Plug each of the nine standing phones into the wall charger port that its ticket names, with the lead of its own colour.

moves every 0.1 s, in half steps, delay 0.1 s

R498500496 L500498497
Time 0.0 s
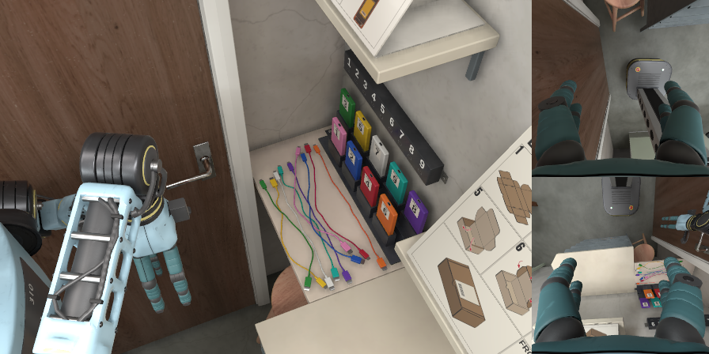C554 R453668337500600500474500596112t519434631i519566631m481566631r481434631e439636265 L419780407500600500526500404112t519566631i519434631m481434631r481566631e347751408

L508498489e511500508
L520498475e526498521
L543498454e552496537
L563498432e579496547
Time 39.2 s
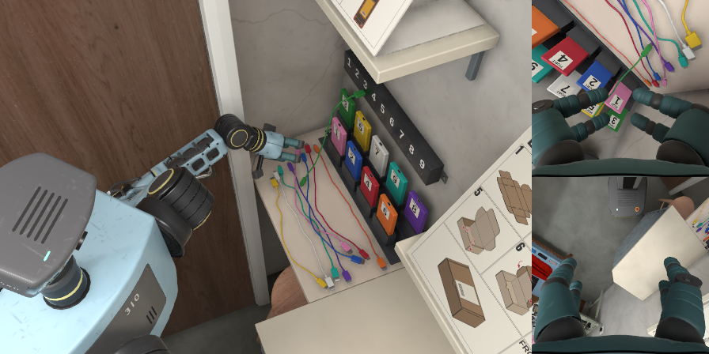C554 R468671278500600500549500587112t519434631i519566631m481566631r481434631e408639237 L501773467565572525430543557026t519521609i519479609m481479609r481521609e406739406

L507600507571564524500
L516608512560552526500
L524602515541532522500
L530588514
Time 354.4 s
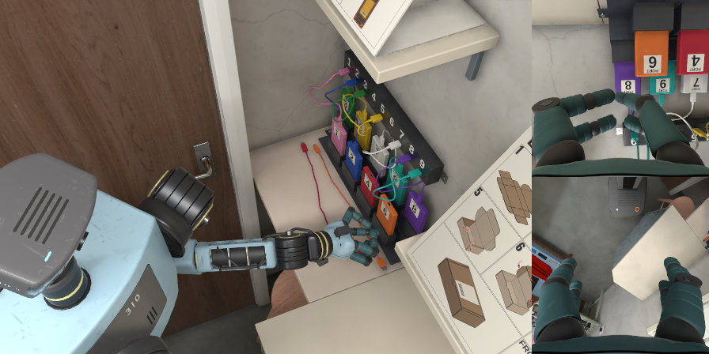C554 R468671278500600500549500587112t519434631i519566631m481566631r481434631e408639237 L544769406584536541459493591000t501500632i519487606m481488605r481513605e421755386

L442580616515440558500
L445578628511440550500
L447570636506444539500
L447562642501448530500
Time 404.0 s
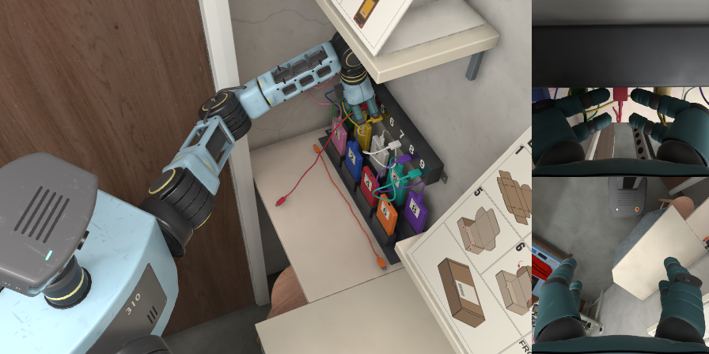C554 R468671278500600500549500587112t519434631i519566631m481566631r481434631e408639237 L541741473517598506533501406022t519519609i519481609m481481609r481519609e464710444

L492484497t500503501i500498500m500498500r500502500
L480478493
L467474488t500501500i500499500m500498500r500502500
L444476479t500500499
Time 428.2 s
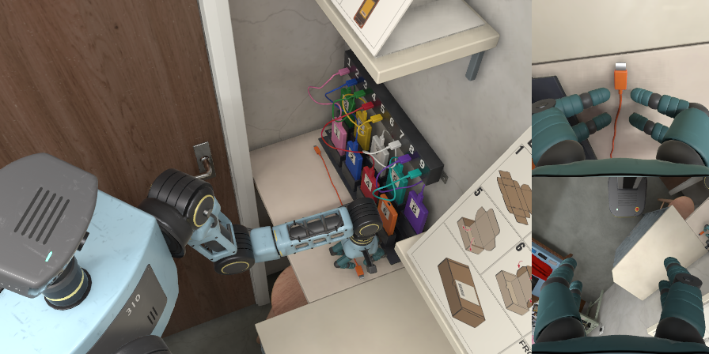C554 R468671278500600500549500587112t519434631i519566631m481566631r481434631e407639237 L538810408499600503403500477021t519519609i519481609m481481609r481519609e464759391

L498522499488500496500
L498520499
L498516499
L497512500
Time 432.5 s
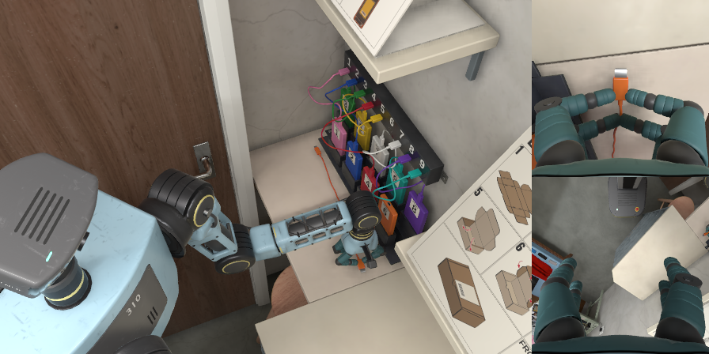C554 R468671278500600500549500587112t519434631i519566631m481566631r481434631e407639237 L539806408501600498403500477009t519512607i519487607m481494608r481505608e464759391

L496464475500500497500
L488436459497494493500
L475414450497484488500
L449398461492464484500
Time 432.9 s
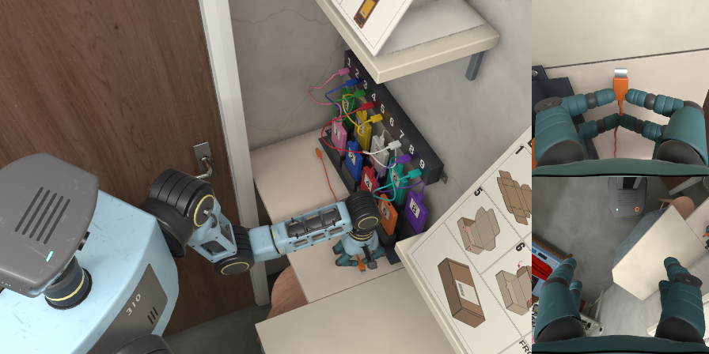C554 R468671278500600499549501587112t519434631i519566631m481566631r481434631e408639237 L538802405502600498403502476009t519512607i519487607m481494608r481505608e463759390

L423388484488442479500e445512439
L407388520485424477500e438510453
L402390551482414477500e421502517
L410390571482416477500e413490583
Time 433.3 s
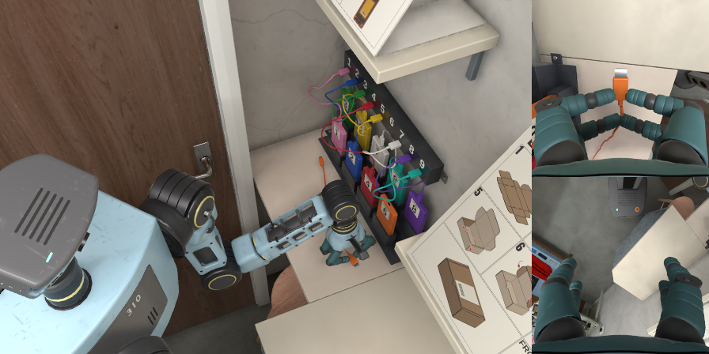C554 R468671278500600500549500587112t519434631i519566631m481566631r481434631e408639237 L527783402517598494416511446009t519512607i519487607m481494608r481505608e452762382

L420386581484420478500e414478620
L432380584485426480500e426466627
L443376582485430480500e443456621
L453370579485434480500e456448616
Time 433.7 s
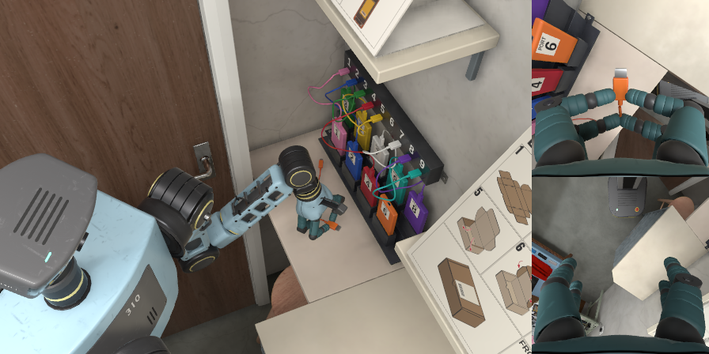C554 R468671278500600500549500587112t519434631i519566631m481566631r481434631e408639237 L516767413530595496445513417009t519512607i519487607m481494608r481505608e441759396

L461366575485438480500e467440612
L468366568488444479500e478436607
L475368563488448479500e486432598
L482376553490454480500e493432589
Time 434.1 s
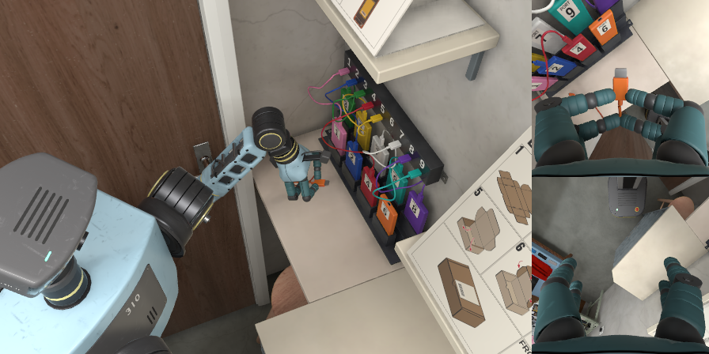C554 R468671278500600500549500587112t519434631i519566631m481566631r481434631e408639237 L510746426541591501479511403009t519512607i519487607m481494608r481505608e435750414

L486384544488460482500e498432578
L491396530489466485500e501436567
L495410521489472487500e502438558
L496426512493480493500e497442549
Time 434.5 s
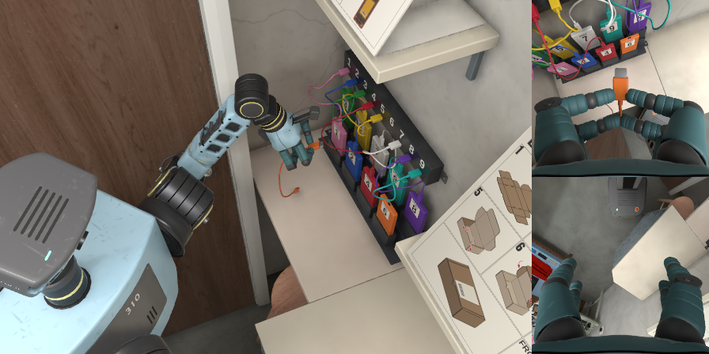C554 R468671278500600500549500587112t519434631i519566631m481566631r481434631e408639237 L508727434549587506503505400009t519512607i519487607m481494608r481505608e435740427

L498444506496490495500e494448540
L497464500e491462526
hold
hold
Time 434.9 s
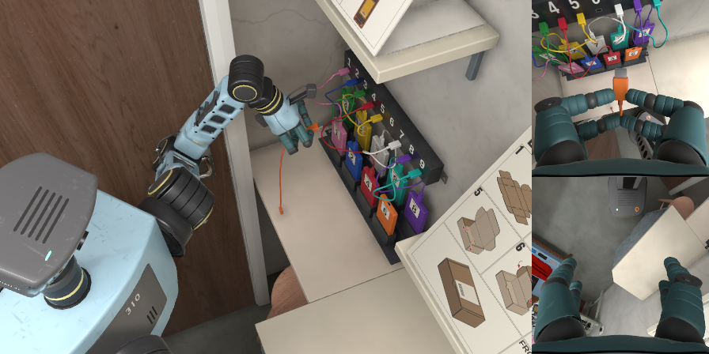C554 R468671278500600500549500587112t519434631i519566631m481566631r481434631e408639237 L508717436551586507511502401009t519512607i519487607m481494608r481505608e434732434

L498496499
hold
hold
hold
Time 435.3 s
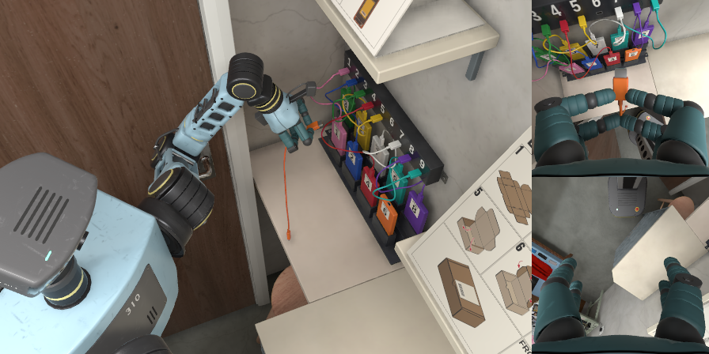C554 R468671278500600500549500587112t519434631i519566631m481566631r481434631e408639237 L508716436551585507511502401009t519512607i519487607m481494608r481505608e434730435

hold
hold
hold
hold
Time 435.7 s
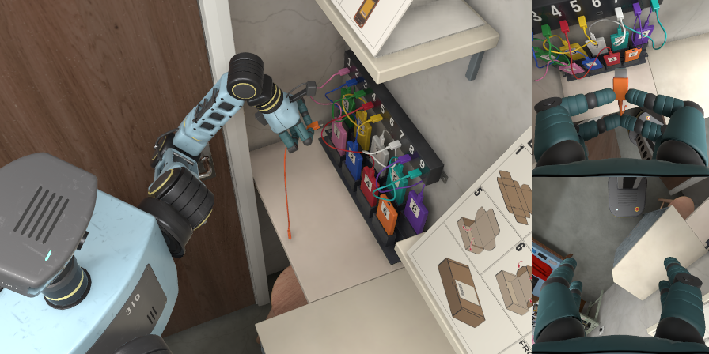C554 R468671278500600500549500587112t519434631i519566631m481566631r481434631e408639237 L508716436551585507511502401009t519512607i519487607m481494608r481505608e434730435

hold
hold
hold
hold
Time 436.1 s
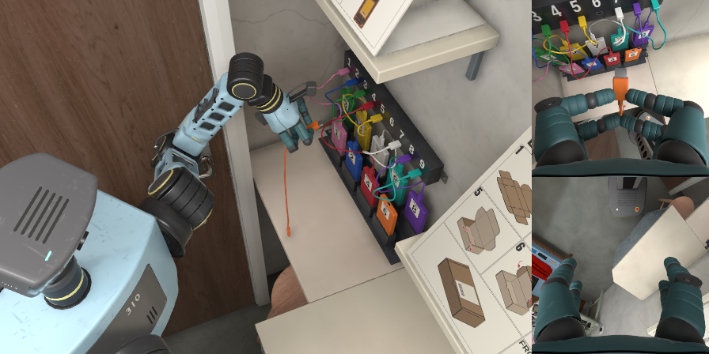C554 R468671278500600500549500587112t519434631i519566631m481566631r481434631e408639237 L508716436551585507511502401009t519512607i519487607m481494608r481505608e434730435

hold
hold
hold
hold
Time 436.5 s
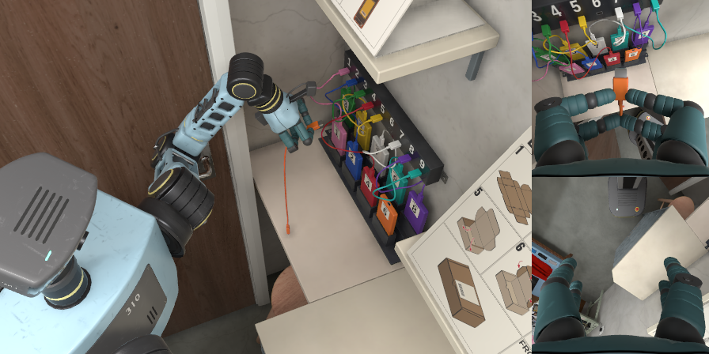C554 R468671278500600500549500587112t519434631i519566631m481566631r481434631e408639237 L508716436551585507511502401009t519512607i519487607m481494608r481505608e434730435

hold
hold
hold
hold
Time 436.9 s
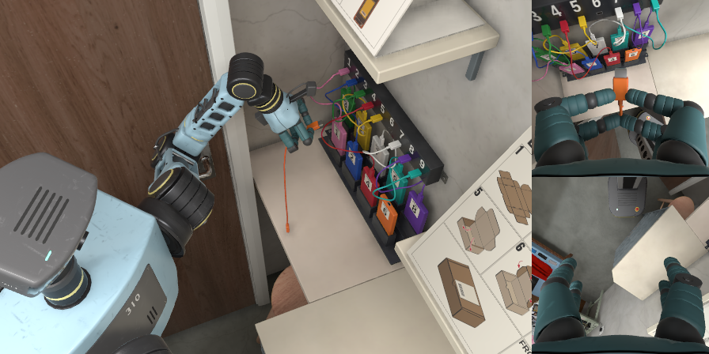C554 R468671278500600500549500587112t519434631i519566631m481566631r481434631e408639237 L508716436551585507511502401009t519512607i519487607m481494608r481505608e434730435

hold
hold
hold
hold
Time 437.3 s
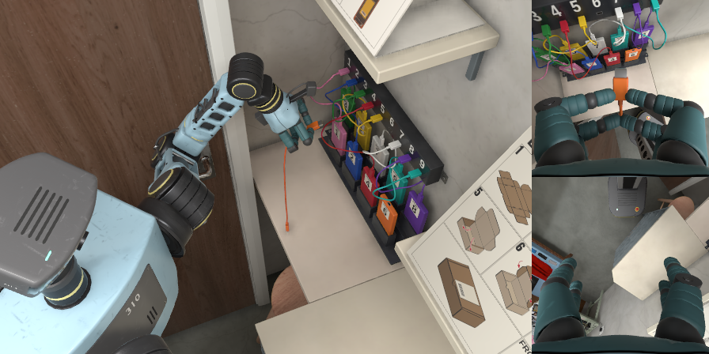C554 R468671278500600500549500587112t519434631i519566631m481566631r481434631e408639237 L508716436551585507511502401009t519512607i519487607m481494608r481505608e434730435

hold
L510512503e487492501
L527524507502498501500e479482505
L548528515501496506500e494472518
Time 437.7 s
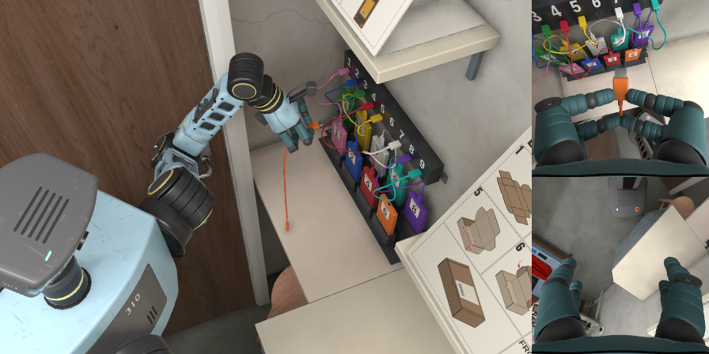C554 R468671278500600500549500587112t519434631i519566631m481566631r481434631e408639237 L508717436552585507511502401009t519512607i519487607m481494608r481505608e433730435

L563526523500492510500e521462530
L573526528498490513500
L579530530497488518500e563464533
L578536529498486520500e571466528
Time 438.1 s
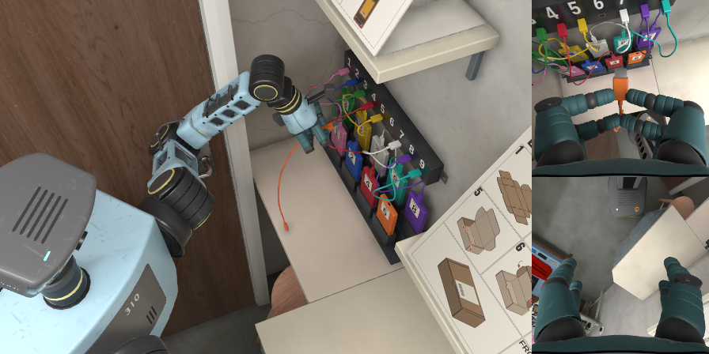C554 R468671278500600500549500587112t519434631i519566631m481566631r481434631e408639237 L517721439547588509514502401009t519512607i519487607m481494608r481505608e435725439

L573542528498484523500
L567550526497482525500
L563554525496480526500
L557558524493478527500
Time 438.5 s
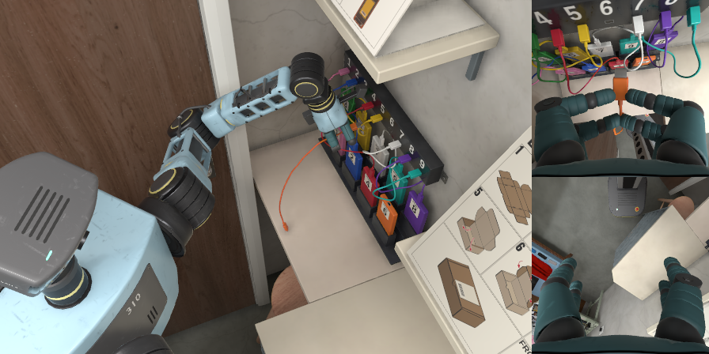C554 R468671278500600500549500587112t519434631i519566631m481566631r481434631e408639237 L530728444535593510522502402009t519512607i519487607m481494608r481505608e447719443

L554558521492478529500
L546548518493482524500
L537536514494486518500
L520520510497492510500
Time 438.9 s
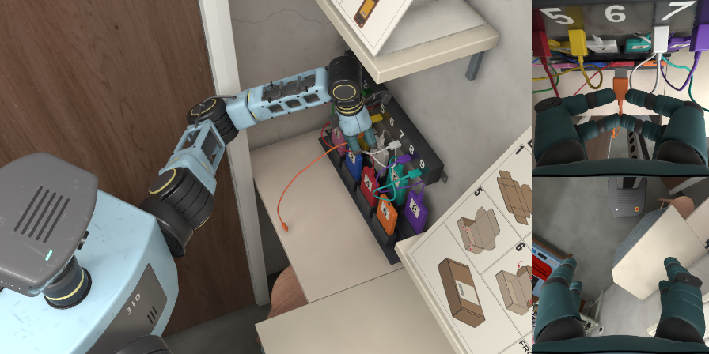C554 R468671278500600500549500587112t519434631i519566631m481566631r481434631e407639237 L539739448517598508533502406009t519512607i519487607m481494608r481505608e460712444

hold
hold
L498498499
hold
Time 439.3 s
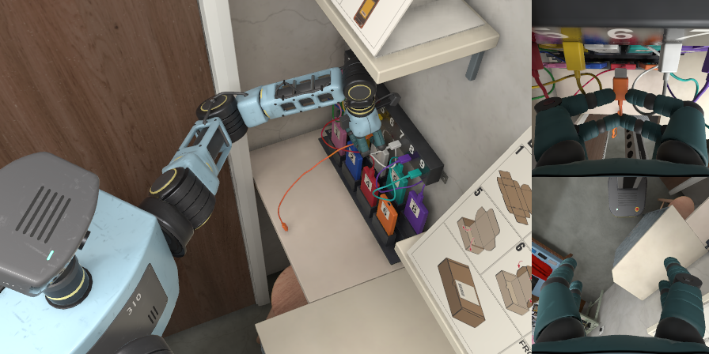C554 R468671278500600500549500587112t519434631i519566631m481566631r481434631e407639237 L541741449513599508536503407009t519512607i519487607m481494608r481505608e462711444

hold
hold
hold
L496498499
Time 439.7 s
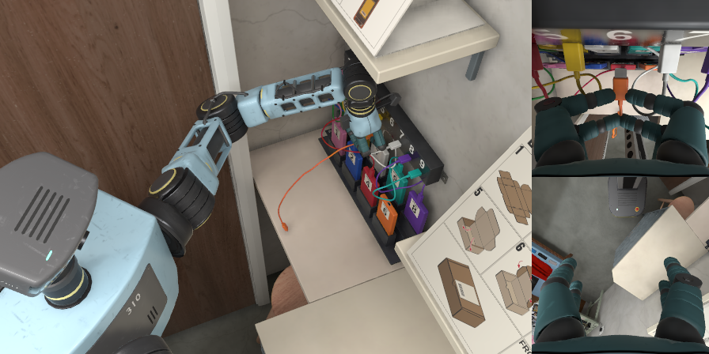C554 R468671278500600500549500587112t519434631i519566631m481566631r481434631e407639237 L542741449513599508536503407009t519512607i519487607m481494608r481505607e462711444

hold
hold
L485486494502504494500
L468472489505508486500
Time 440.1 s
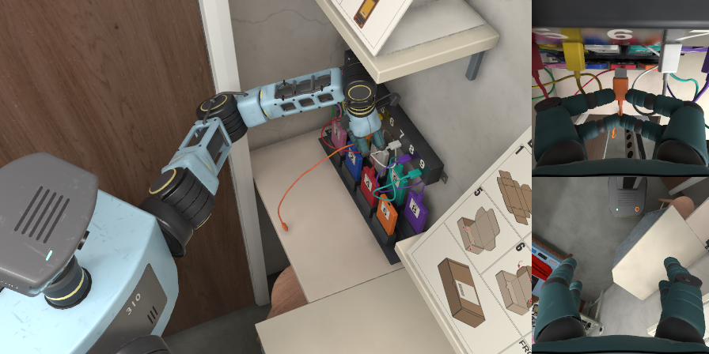C554 R468671278500600500549500587112t519434631i519566631m481566631r481434631e407639237 L541741449514599508535503406009t519512607i519487607m481494608r481505607e461711444

L447450484507516476500e437528499
L431434483511522468500e419536493
L418426483510524465500
L410428485509524467500
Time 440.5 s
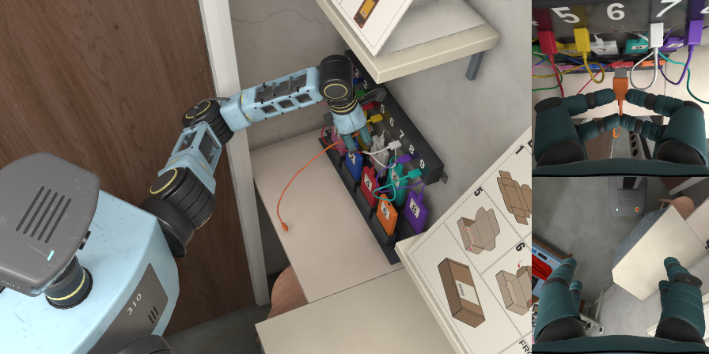C554 R468671278500600500549501587112t519434631i519566631m481566631r481434631e407639237 L534733447527596510528502404009t519512607i519487607m481494608r481505607e453715444

L406438484507520470500
L406448484506518475500
L413454484502514480500
L420454485502512484500e451526475
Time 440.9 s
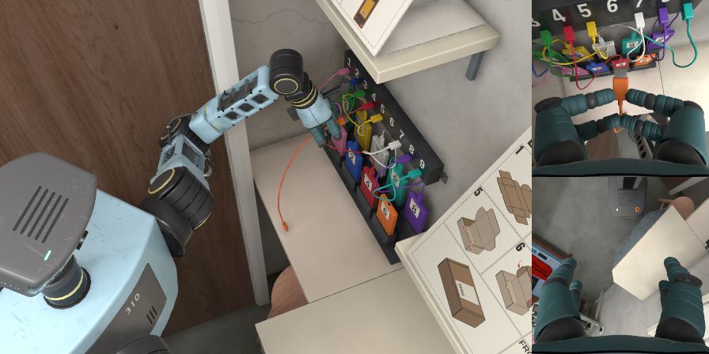C554 R468671278500600500549501587112t519434631i519566631m481566631r481434631e408639237 L520723444544589510517503402009t519512607i519487607m481494608r481505607e440723440

L430454484501508488500e456506486
L439456486500506493500e457490494
L449464486501504496500e468488497
L459472488e480492498
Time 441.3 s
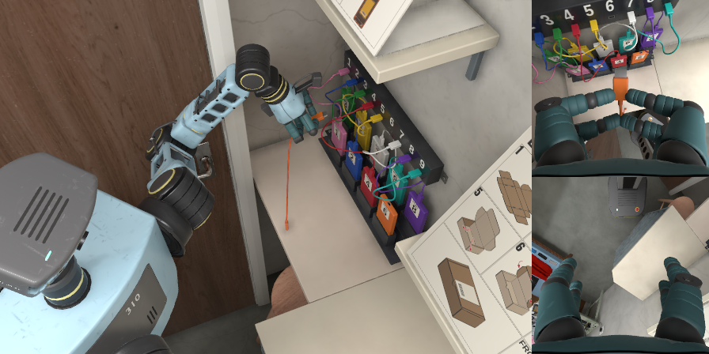C554 R468671278500600500549501587112t519434631i519566631m481566631r481434631e408639237 L509716442551586509513502401009t519512607i519487607m481494608r481505607e432726437

L474482491
hold
hold
hold
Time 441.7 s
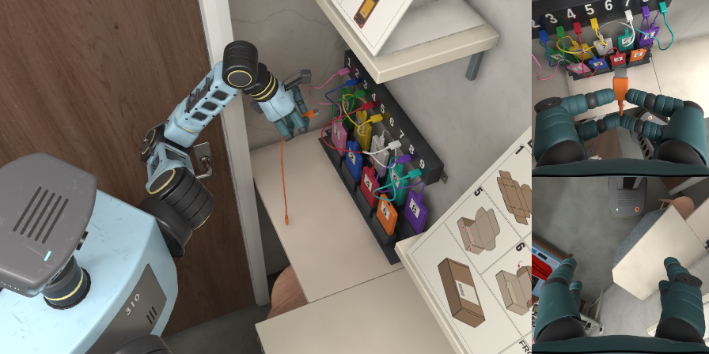C554 R468671278500600500549501587112t519434631i519566631m481566631r481434631e408639237 L506713441551585508512502401009t519512607i519487607m481494608r481505607e429725436

hold
hold
hold
hold
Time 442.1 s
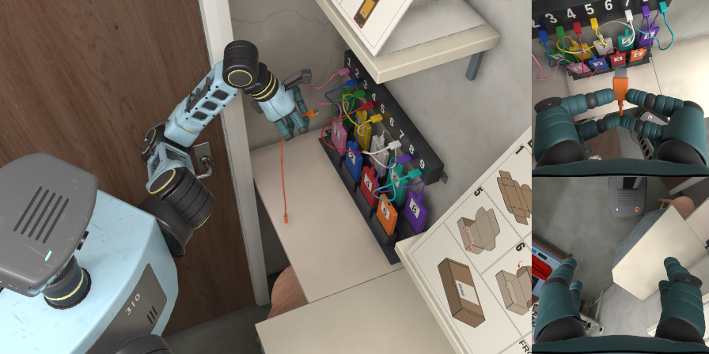C554 R468671278500600500549501587112t519434631i519566631m481566631r481434631e408639237 L506713441551585508512502401009t519512607i519487607m481494608r481505607e429725436

hold
hold
L500516500
L508532503
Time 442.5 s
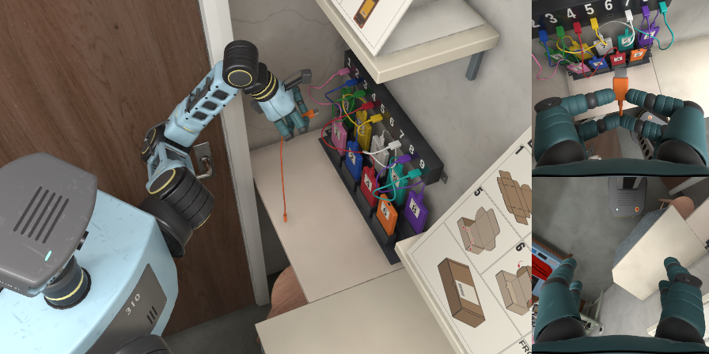C554 R468671278500600500549500587112t519434631i519566631m481566631r481434631e408639237 L506713441551585508512502401009t519512607i519487607m481494608r481505607e429725437

L529534508500500503500
L552524513499496504500
L573516515499494509500
L582516517498490513500
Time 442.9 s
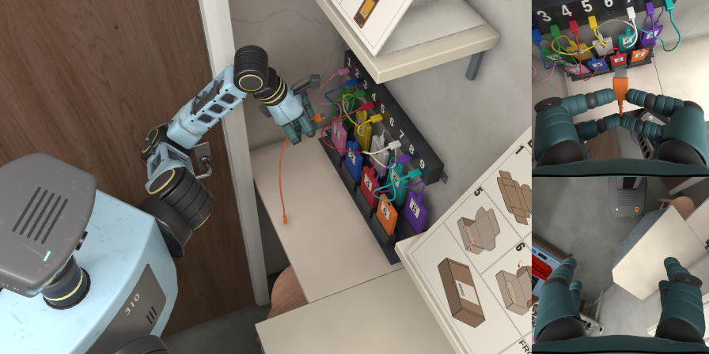C554 R468671278500600500549500587112t519434631i519566631m481566631r481434631e408639237 L511718443550586508513502401009t519512607i519487607m481494608r481505607e430726436

L581522514497488518500
L578530512498486520500
L575540509498484520500
L570546508498484520500e573476515
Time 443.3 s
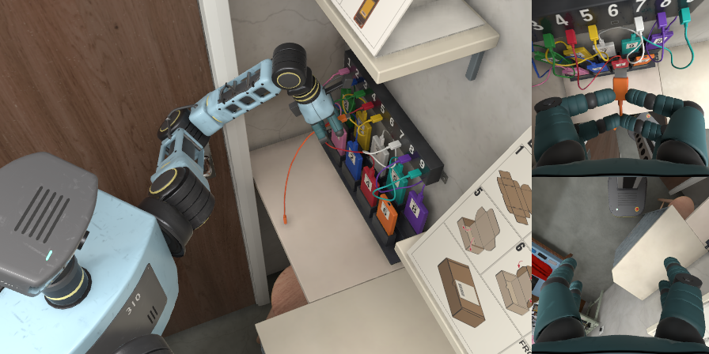C554 R468671278500600499549500587112t519434631i519566631m481566631r481434631e408639237 L524722445540591509519502402009t519512607i519487607m481494608r481505607e440719442

L563556508496484522500e570484508
L556560508495482524500e567480506
L550562509494482525500
L545560510493482524500
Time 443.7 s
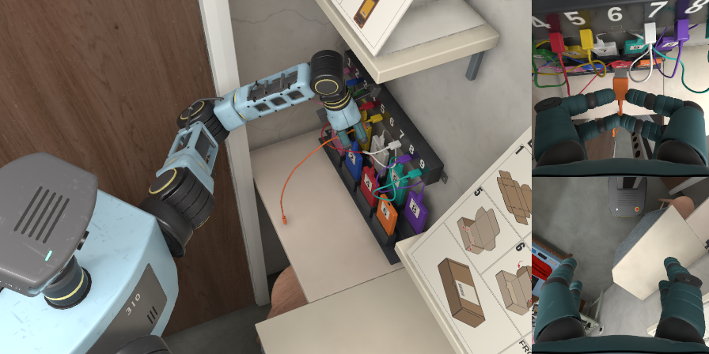C554 R468671278500600500549500587112t519434631i519566631m481566631r481434631e407639237 L534732447526596510527502404009t519512607i519487607m481494608r481505607e451715444

L538550512493484520500
L531536512496488517500e548494495
L519520508
L508508503499496504500
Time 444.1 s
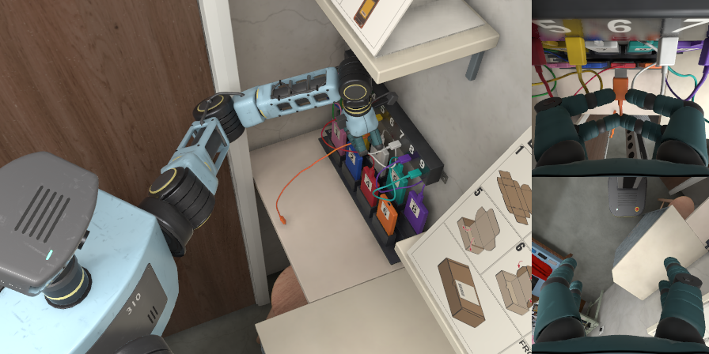C554 R468671278500600499549500587112t519434631i519566631m481566631r481434631e407639237 L541740449514599508535503406009t519512607i519487607m481494608r481505607e460712445

hold
hold
hold
hold
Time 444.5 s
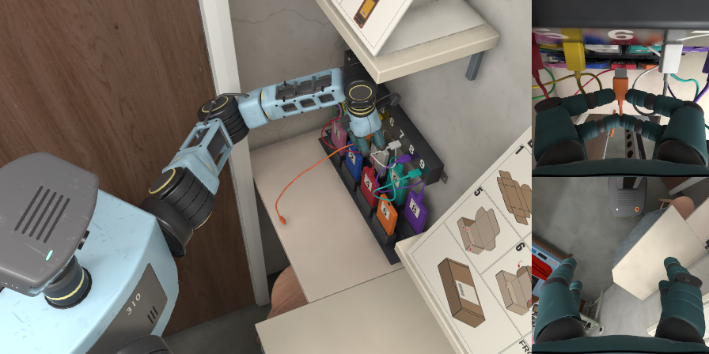C554 R468671278500600500549500587112t519434631i519566631m481566631r481434631e407639237 L541741449513599508536503407009t519512607i519487607m481494608r481505607e462712444

hold
L510498503498500499500
L520498507
L524498507498502499500
L520498507
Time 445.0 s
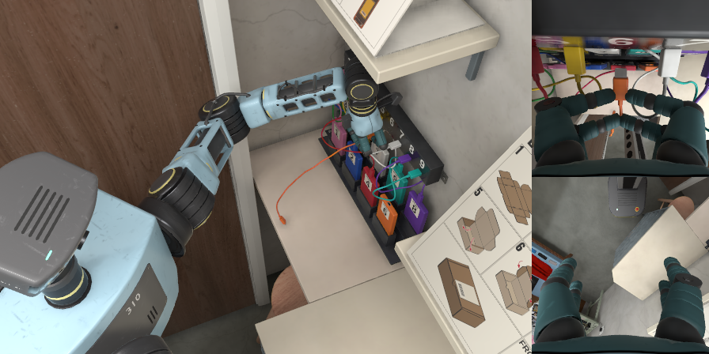C554 R468671278500600500549500587112t519434631i519566631m481566631r481434631e407639237 L543741449513599507536502407009t519512607i519487607m481494608r481505607e464711444

L514498505
L508498503
L505498503
L505498503501500496500
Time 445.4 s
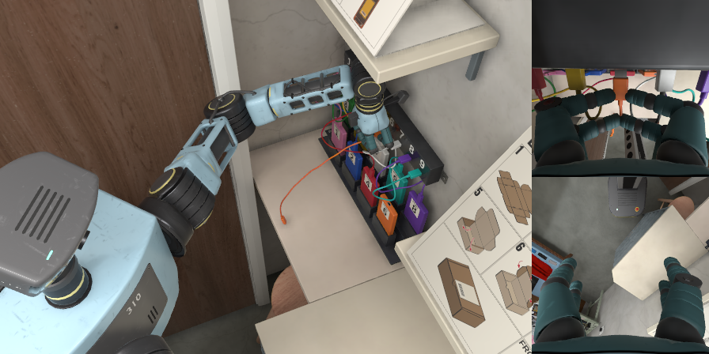C554 R468671278500600500549501587112t519434631i519566631m481566631r481434631e407639237 L546741450513599507535502406009t519512607i519487607m481494608r481505607e466710444

L508498503
L509500504502500494500
L512500504502500494500
L515502506502500494500
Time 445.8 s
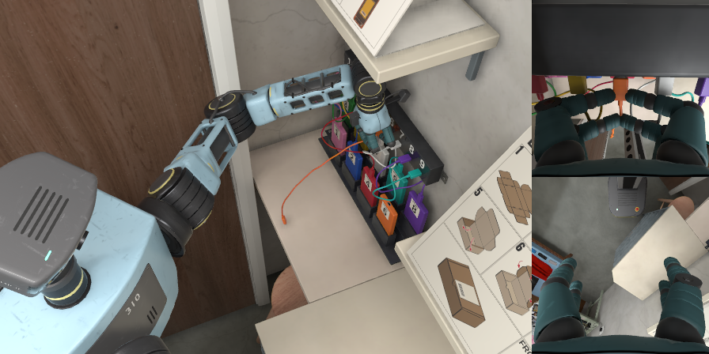C554 R468671278500600500549500587112t519434631i519566631m481566631r481434631e407639237 L547741451515599507535501406009t519512607i519487607m481494608r481505607e467710444

L517502507502500494500
L521502508503500495500
L523504509503500495500
L525504510
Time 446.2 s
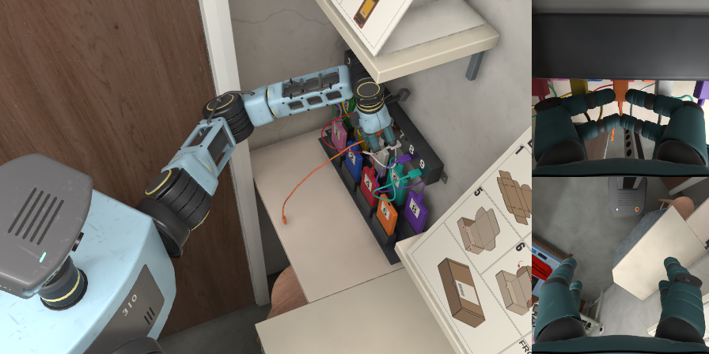C554 R467671278500600500549500587112t519434631i519566631m481566631r481434631e408639237 L548741451518598509535502407009t519512607i519487607m481494608r481505607e467710444

L523506509500500497500
hold
hold
hold
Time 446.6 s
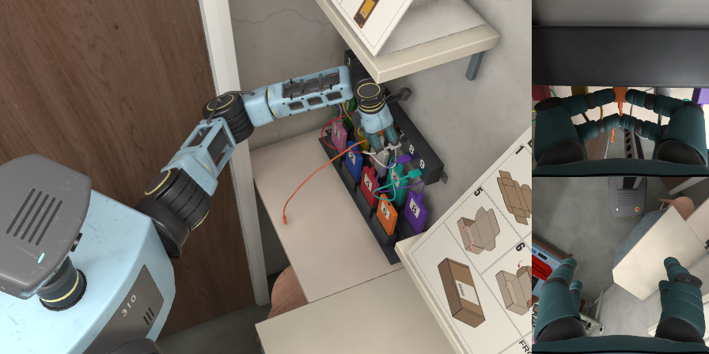C554 R466671278500600500549500587112t519434631i519566631m481566631r481434631e408639237 L550741452521597510535502407009t518512607i519487607m481494608r481505607e467710443

hold
hold
L504502501498500506500
L494500498497500510500t500489492i500517486m500516484r500484485
